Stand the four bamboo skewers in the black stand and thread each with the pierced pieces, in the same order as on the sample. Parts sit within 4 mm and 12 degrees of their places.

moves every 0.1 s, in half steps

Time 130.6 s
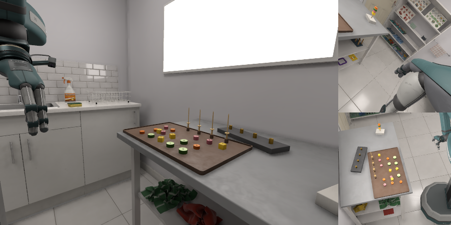C510 R425521334500600500575500433096t515488623i521606624m504606625e432390323

hold
B500500497
B500500488
B500500474
B500500462
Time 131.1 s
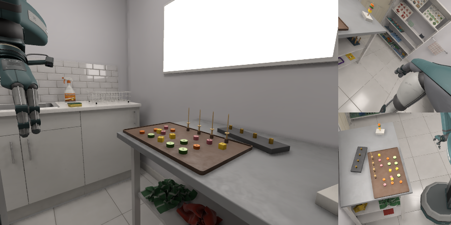C510 R423521331500600500571500430096t515488623i521606624m504606625e430390320

B500500451
R499500498 B500500442
B500500433
B500500428
B500500424
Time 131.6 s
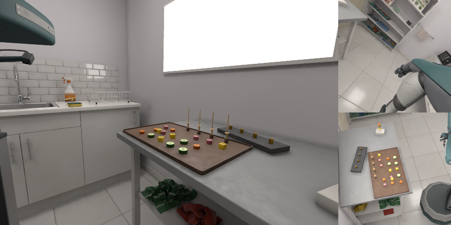C510 R411521317500600500552500415096t515488623i521606624m504606625e417390305

B500500423
B500500423
B500500426
B500500431
B500500438
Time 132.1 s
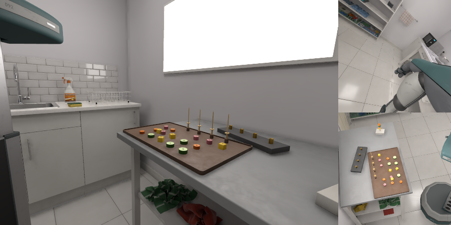C510 R395521304500600500527500404096t515488623i521606624m504606625e397390291

B500500446
B500500456
B500500468
B500500481
R501500502 B501500493
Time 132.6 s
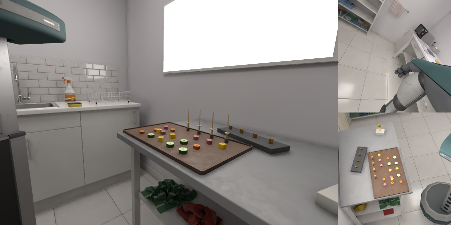C510 R386521300500600500515500401096t515488623i521606624m504606625e384390286

B509500499
B522500501
B536500501
B548500501
B556500501
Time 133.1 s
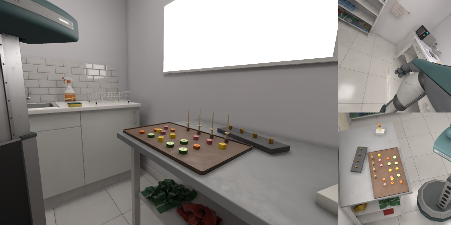C510 R403521296501600500515500401096t515488623i521606624m504606625e398390283

B560500501
B559500501
B554500500
B547500500
B535500500
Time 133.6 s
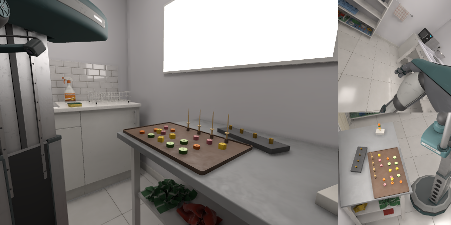C510 R432521289500600500515500401096t515488623i521606624m504606625e428390276

B521500500
B507500502
B500500510
B499500523
R503500500 B500500537
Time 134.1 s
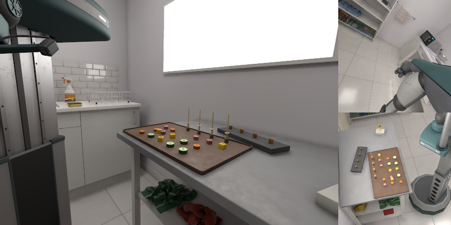C510 R437521290501600500520500402096t515488623i521606624m504606625e435390276

B500500550
B500500559
B500500567
B500500572
R503500500 B500500575
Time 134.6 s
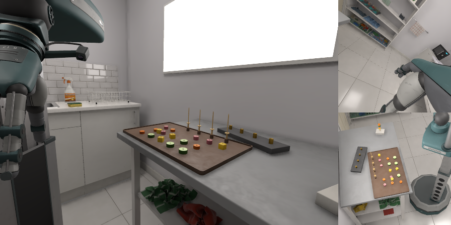C510 R453521300501600500542500409096t515488623i521606624m504606625e453390285

B500500575
B500500572
B500500567
B500500559
R500500500 B500500549
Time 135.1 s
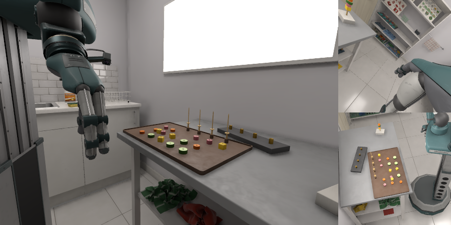C510 R467521314500600500564500423096t515488623i521606624m504606625e471390300

B500500538
B500500524
B500500510
R499500498
hold
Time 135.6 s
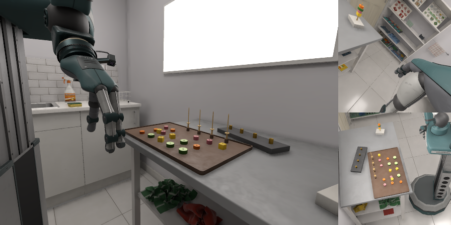C510 R469521317500600500568500427096t515488623i521606624m504606625e475390305

R500500500
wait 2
Rm500499500
Ri498500500m500488501
Ri496500500m500457488
Ri495500500m501442464
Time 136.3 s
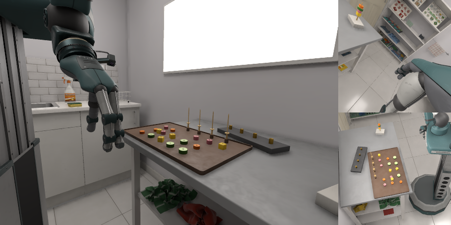C510 R469521317500600500568500427094t515488623i519606624m504589625e475390305

Rm502456455
Ri498500500m502480465
hold
Rm500498493
Rm500499495
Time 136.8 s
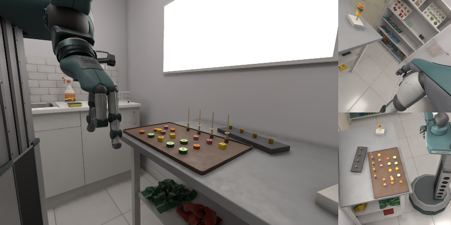C510 R469521317500600500568500427072t515488623i516605624m506544578e475390305

R505500503500498500500t500510501i499490501
R515504511500492500500t500512501i499489501
R529506523500484500500t500513501i500487500
R549506538500476500500t500510497i500487491
R563504549500470500500t500511490i500486485
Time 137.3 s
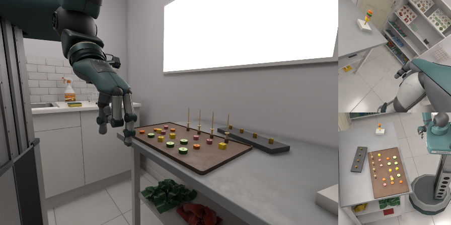C510 R475522322500600500576500435048t515502624i515588623m506543574e481390311

R573500557499466498500t501513483i501489484
R579492565499464498500i501491490
R581484571500464497500t501511491i502490497
R581480573500464497500t500511497i501489500
R579474575500466497500t501510499i502488500
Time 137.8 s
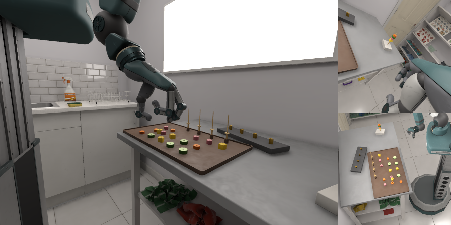C510 R496519338501600499593499463021t517520607i517570608m506543574e493383335

R578470576500468497500t501509499i501495499
R576466577500472497500i501495500
R575462578500474497500t500504500i500498500
R573460577501474494500t499496499i500498499
R569458578499476496500t500502498i501493497m500500498
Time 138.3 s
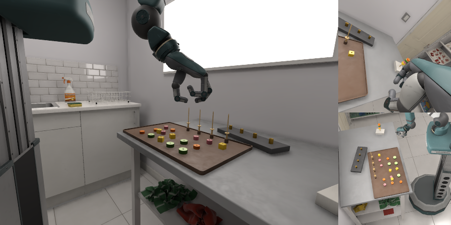C510 R516510358504600499599496489009t517529606i518562608m506543574e492371357

R569458578500478497500t500502500i500499500m500501500
R569456581502480496500
R564456582502480496500m500500501
R563456580500480497500t500501500m500500501
R562456581500482497500i500501500
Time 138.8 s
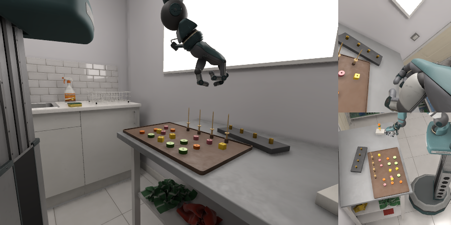C510 R534498378507600500599493509006t517531606i518561608m506544574e486361370

R560458583502484496500
R560458585502484496500
R560462588500484497500
R558466590500484497500
R555472589502486496500
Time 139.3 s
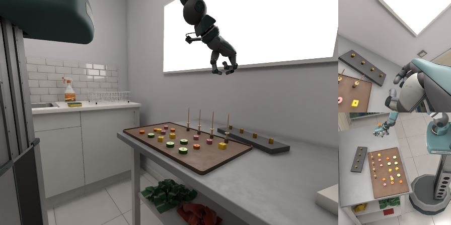C510 R551488400509600502597491524006t517532606i518562608m506544574e482359380

R550480586502486496500
R539488576502488499500
R527496558500492500500
R516498536502496499500
R507500515502498499500
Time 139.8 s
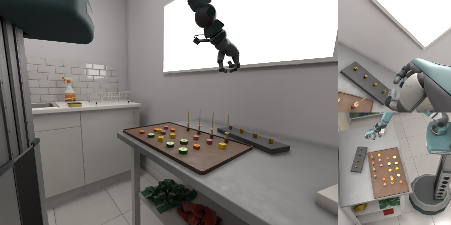C510 R561485418510599503594489532006t517532606i518562608m506544574e483362387

hold
hold
hold
hold
R500502500
R499512498e500512500
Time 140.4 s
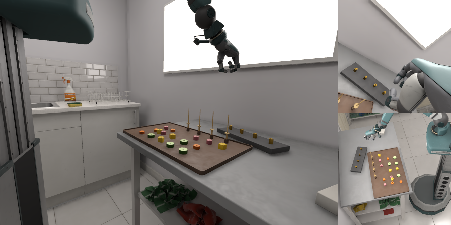C510 R561485418510599504594489533006t517532606i518562608m506544574e483363387

R500526500e500526500
R500540500e501540502
R500550500e504548502
R500550500e503548500
R500546500e501546502
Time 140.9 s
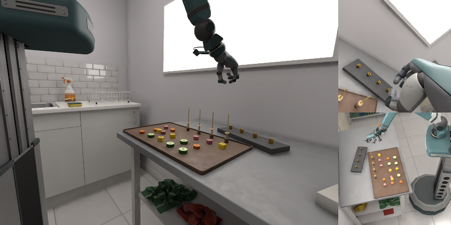C510 R561497418510599504594489533006t517532606i518562608m506544574e484373387

R500542500e500542500
R500540500e500540500
R500538500e499538498
R499542498e500542500
R499542498e500542500
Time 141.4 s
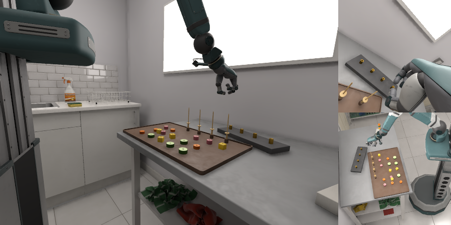C510 R561509418510599504594489533006t517532606i518562608m506544574e484385387

R500540500e500540500
R500534500e497536500
R500524500e493528498
hold
hold
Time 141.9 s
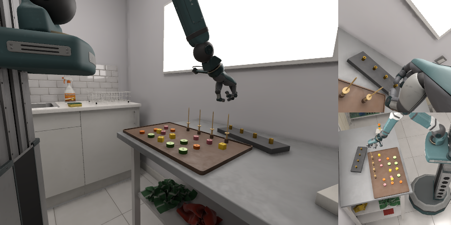C510 R561515418510599504594489533006t517532606i518562608m506544574e483393387

hold
hold
hold
R509510505
R516522510
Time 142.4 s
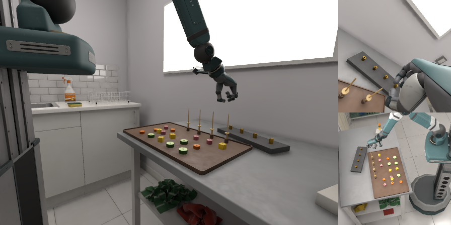C510 R562516419510599504594489533006t517532606i518562608m506544574e484393387

R523536515500498500500
R523548515
R516556510
R509558505
R504560502
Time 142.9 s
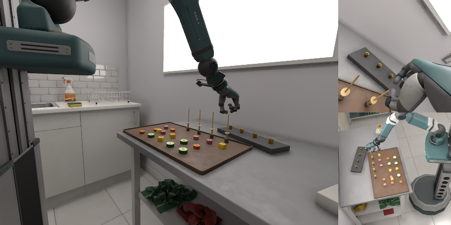C510 R566530422510599504594489534006t517532606i518562608m506544574e491405390

R500560500
R500550500
R500536500t500505500i500495500
R500520500
R499508498i500495500
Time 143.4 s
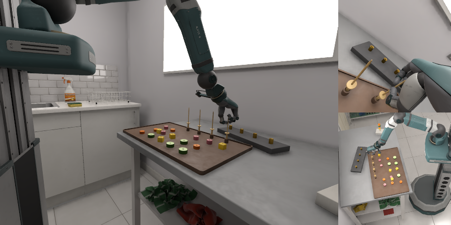C510 R566540422510599504594489534000t517536606i518558608m506544574e494414392

R500502500i500495500
Ri500495500
Rt500501500i500495500
Rt500499500i500498499
Rt501501499i501498498m500500497
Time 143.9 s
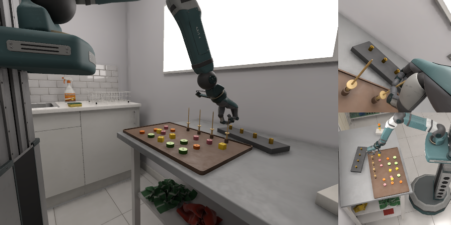C510 R566540422510599504594489534000t517537606i519553608m506544574e495415392

Ri500499499
R500498500i500498499m500500497
R500484500m500500497
R500470500m500500497
R503464497
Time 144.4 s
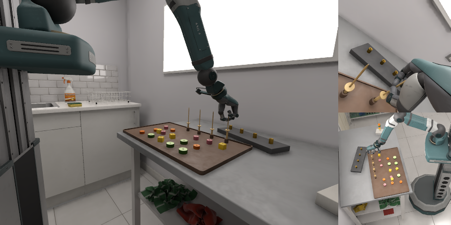C510 R566536422510599504594489534000t518537606i519552607m506544569e494412392

R509466495
R529468492500504500500
R554470487500506500500
R576468479500508500500
R592470474500508500500
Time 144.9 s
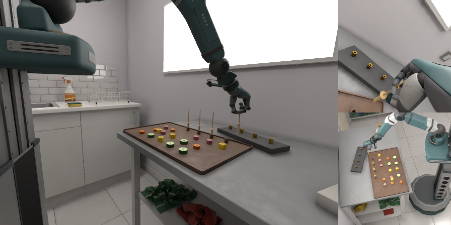C510 R580528418510599503595489529000t518537606i519552607m506544569e494410388

R601472472500508500500
R602476470500508500500
R595484471500508500500
R588490472502508499500
R568496478500506497500t499502499i500498499m500500499
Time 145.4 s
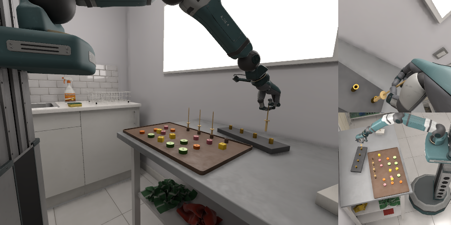C510 R605523411510599503597490522000t518537606i519552607m506544569e500424384

R545502486m500500498
R522502492t500502499
hold
hold
Rt500502500
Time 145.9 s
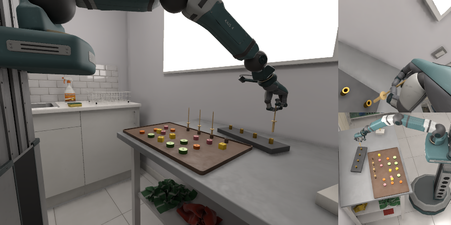C510 R609523410511599502597489521000t517537606i519552607m507544567e502430382

R500502500
R501512502502502499500m500500501
R501524504
R501530504502502499500t500501499
R501528502
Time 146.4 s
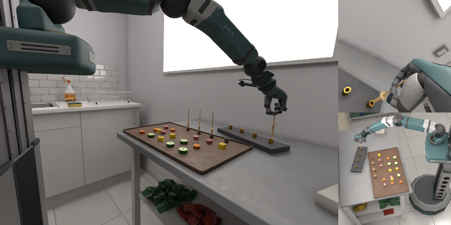C510 R609528410511599503597488520000t517537606i519552608m507544568e502434383

R500524500
R500518500
R500518500500500500500
R500520500
R500522500
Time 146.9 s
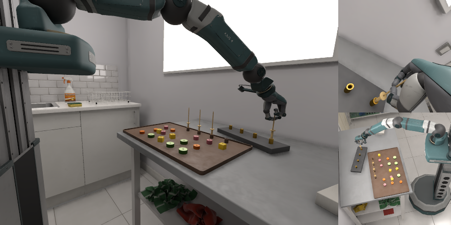C510 R610534410512599503597488520000t517537606i519552607m507544568e502439383

R499522498
R499514498
R500504500
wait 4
Rt500501500i500499500
Rt500499500i500501500
Rt500496501i500503500
Rt500494501i499506500
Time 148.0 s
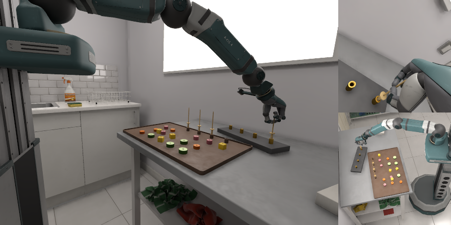C510 R609536410512599503597488520000t517536606i519553607m507544568e503441383

Rt500494501i499509500m500500502
Rt500499500m500499504
hold
Rm500499503
Rm500501503
hold
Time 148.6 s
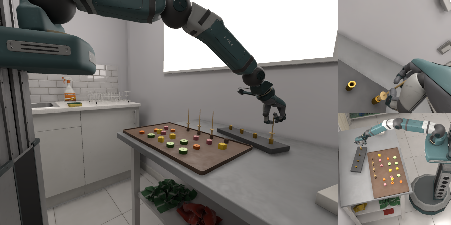C510 R609536410512599503597488520005t517533607i518562607m507543573e503441383

hold
R500484500
R500466500
R500444500
R496432501
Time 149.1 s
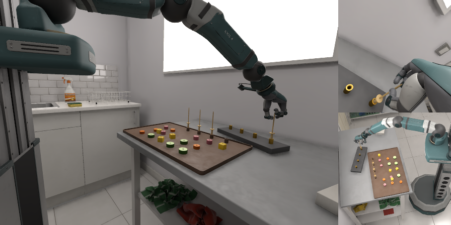C510 R609530410512599503597488520006t517533607i518562607m507544574e502435383

R481432508500498500500
R461438519498496501500
R437450531498492501500
R418460539498490501500
R407472545500490503500
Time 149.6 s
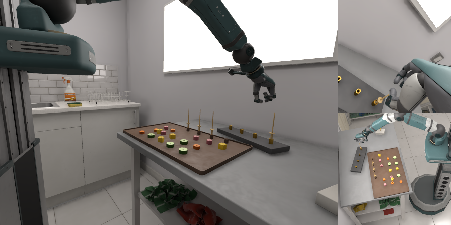C510 R597514416512599504596487525006t517533607i518562607m507544574e496413385

R404484547500488503500
R404496547498486501500
R403506549498486501500
R403516549500486503500
R407524548500486503500
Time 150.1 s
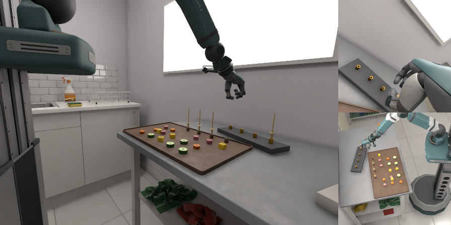C510 R571514428511599504592488536006t517533607i518562607m507544574e486398391

R415534544500488503500
R428540538500488503500
R446538529500492500500
R466528518500494500500
R484516508
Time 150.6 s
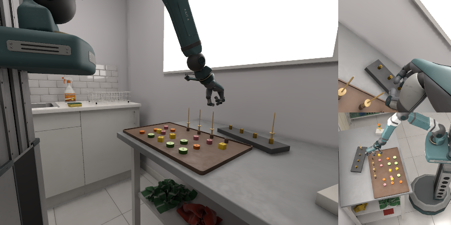C510 R554522437510599505589489545006t517533607i518562607m507544574e484398397

hold
hold
hold
hold
R500518503
R500536503
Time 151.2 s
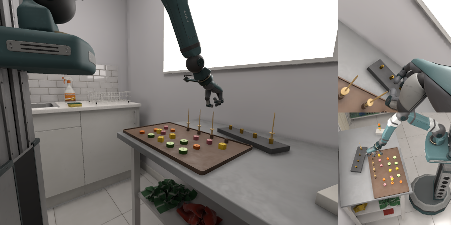C510 R554525437510599505589489545006t517533607i518562608m507544574e484400398

R498554501
R500562500
R500558500
R500544500t500504500i500495500
R499526498
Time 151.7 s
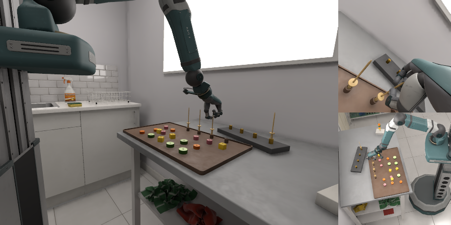C510 R553539437510599505589489545004t517533607i518561608m507544574e489411400

R500510500
Rt500502500i500495500
R500500500
Rt500501500i500495500
Rt500502500i500496500
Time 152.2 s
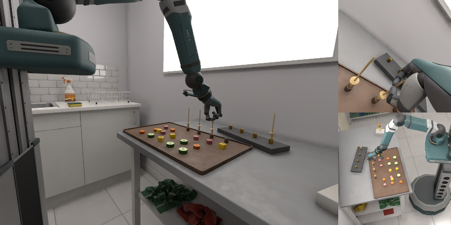C510 R554540437510599505589489545000t517537607i519554608m507544574e490412401

hold
Rt500500499i500499499
R500498500t501501498i501499498m500500498
R500486500t501502498i501497498m500500497
R500474500m500500497
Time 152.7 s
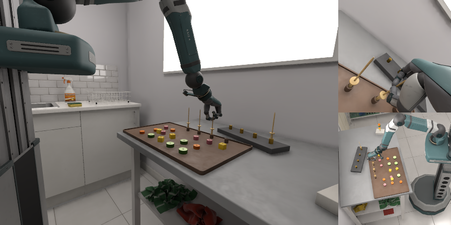C510 R553539437510599505589489545000t518538606i519553607m507544572e489411400

R502466499m500500497
R504468499m500500497
R522470495500502500500i500498499
R542474491500504500500
R565474488500508500500
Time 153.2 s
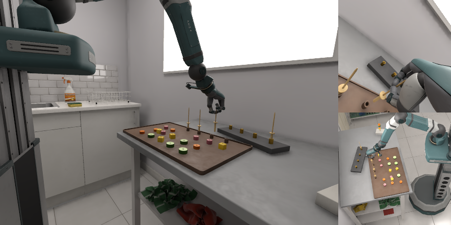C510 R558531437510599505589489544000t518537606i519552608m507544569e488406398

R581472485500510500500
R593472484500510500500
R596476481500508500500
R597480480500508500500
R597484480500508500500
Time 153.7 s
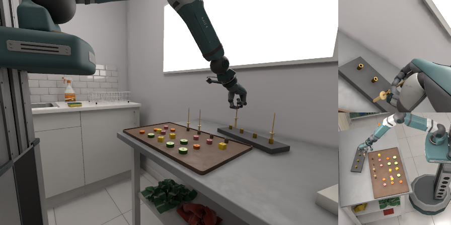C510 R582524432510599504593490536000t518537606i519552608m507544568e493413394

R590490480502508499500
R581494482500506497500
R561498486500504497500t500503499m500500499
R539502491i500497499
R519502495500502500500
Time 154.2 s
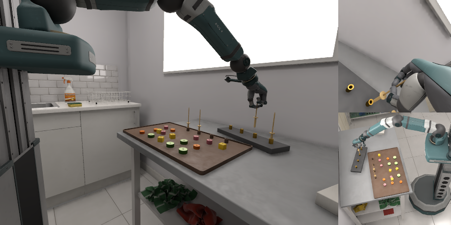C510 R601523429510599503594489531000t518537606i519552608m507544568e499427391

Ri500498499
R502500499
R500500500500500497500
hold
hold
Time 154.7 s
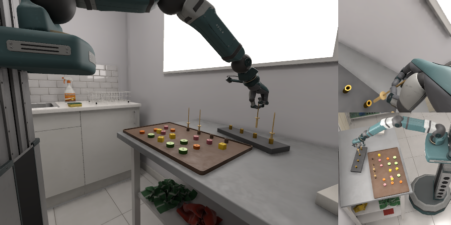C510 R602523428511599503594489531000t517537606i519552608m507544568e499428391

hold
hold
R501512502
R500524503503502500500
R500530503
R501528502
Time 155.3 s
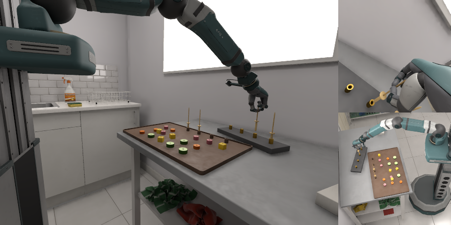C510 R602528429510599504595489530000t517537606i519552608m507544568e499431391

R500522500
R500516500
R499518498
R500520500
R500520500
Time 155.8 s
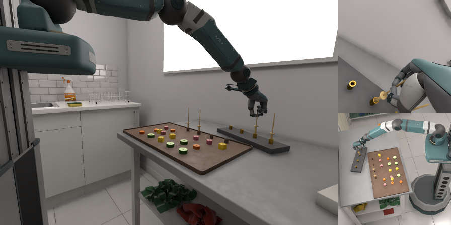C510 R602533429511599504595488530000t517537606i519552608m507544568e500436391

R500522500
R500514500
R500504500
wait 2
Rt500502499
Rt500501500i500499500
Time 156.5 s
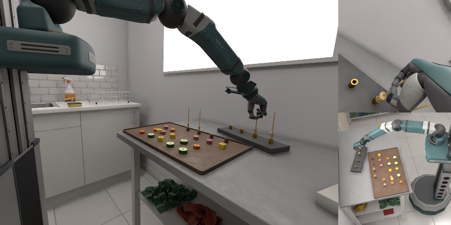C510 R602536429511599504595488530000t517537606i519552608m507544568e500438391

Rt500499500i500501500
Rt500496500i500503500
Rt500494501i499506500
Rt500493501i499509500m500500502
Rt500498500i499507500m500501503
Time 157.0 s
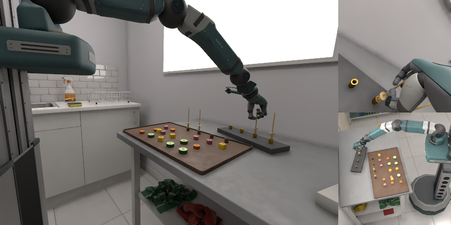C510 R602536429511599504595488530006t517531607i518560608m507544569e500438391

Rm500501503
Rm499499505
hold
hold
R500484500m500500501
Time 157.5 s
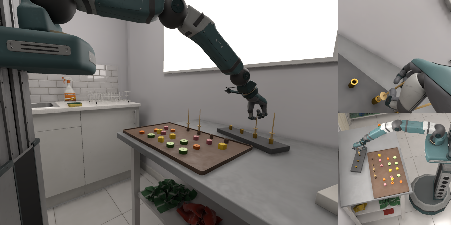C510 R602536429511599504595489530006t517532607i518562608m506543574e500438391

R500464500
R500444500
R494432499
R475432507500498500500
R453440518500494500500
